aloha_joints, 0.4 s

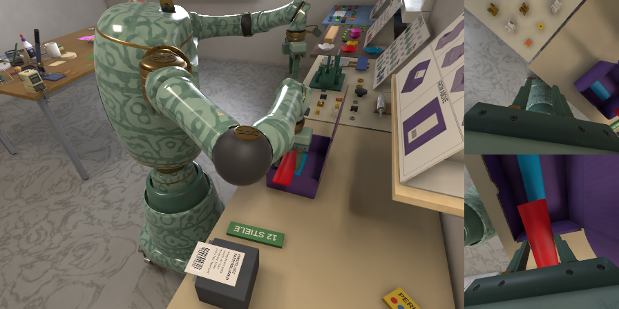R joints 94 68 -94 131 110 -101 34, 391 -281 851, 1 -1 -100, 87 -49 1, 49. L joints 92 27 -69 98 134 -136 117, 516 114 953, 1 -1 -100, -2 -100 1, 39. Torso joints 242. Base. Camera 201 -839 1360, 5 78 -63, 99 -11 -7
[1.608, 0.474, -1.207, 1.702, 2.333, -2.367, 2.045, 0.36, 1.637, 1.194, -1.639, 2.290, 1.925, -1.757, 0.595, 0.44, 0.242, 0.000, 0.000, 0.000]

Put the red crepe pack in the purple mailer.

[1.609, 0.474, -1.207, 1.704, 2.334, -2.367, 2.046, 0.36, 1.659, 0.854, -1.638, 2.082, 1.956, -1.772, 0.763, 0.41, 0.243, 0.000, 0.000, 0.000]
